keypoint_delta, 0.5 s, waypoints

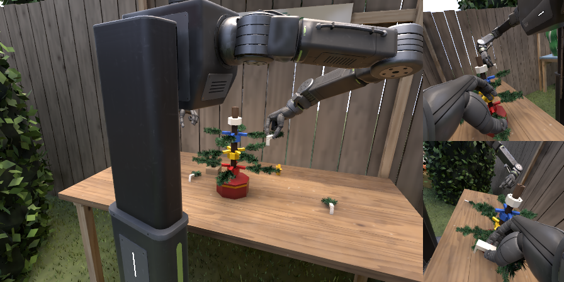R 222 227 827, -27 92 -28, -68 2 73, 7, tips 12 28 104, 19 47 106, 5 49 105, -8 35 47, -18 35 42. L -109 236 1064, 5 79 -61, -88 32 34, 45, tips 12 -10 104, 19 -68 105, 5 -68 105, -8 -34 55, -18 -33 50. Base. Camera 541, 0 29 96, 100 0 0

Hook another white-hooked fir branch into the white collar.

R473411606490506531507505526t502515495i499491496m499494496r500500500l500500500 L352632434470496506483511503t500500500i500500500m500500500r500500500l500500500 B500500500
